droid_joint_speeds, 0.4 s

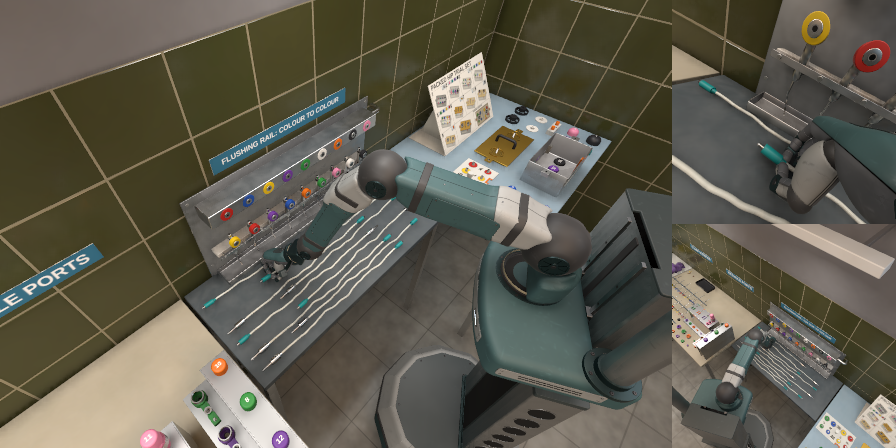R joints 6 75 83 -18 26, 701 -38 0, 13 25 -96, 89 -45 1, 0, tips 19 38 105, 19 54 106, 6 43 70. Torso joints 790. Base. Camera 335 516 983, 18 -63 -75, -96 -28 1

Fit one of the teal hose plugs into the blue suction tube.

[0.00, -0.21, 0.16, 0.05, 0.00, 1.00, -0.006, -0.029, 0.026, -0.009, 0.025, 0.029, 0.000, 0.000, -0.009, 0.000, 0.000, 0.000, 0.000]
